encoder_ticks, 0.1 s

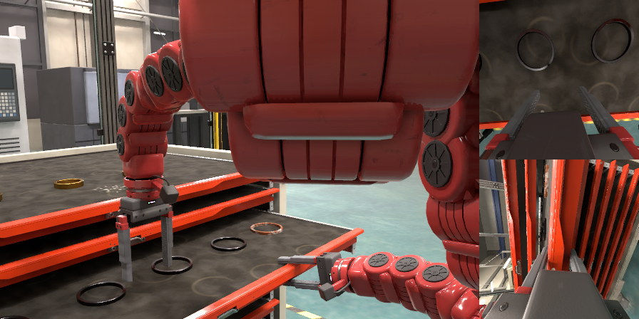R joints 39 -4 19 27 104 -11 21, 523 -381 -16, 98 0 -21, -21 0 -98, 40. L joints -60 38 25 -7 -18 -25 17, 624 -80 64, -1 0 -100, 0 -100 0, 80. Torso joints 601. Camera -8 376 380, 65 -74 -15, -75 -66 -1
2496,1999,2270,2351,3228,1928,2286,40,1367,2477,2332,1963,1843,1758,2237,80,601

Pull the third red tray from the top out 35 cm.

2620,1987,2263,2362,3273,1897,2213,30,1366,2478,2334,1963,1840,1760,2237,80,602
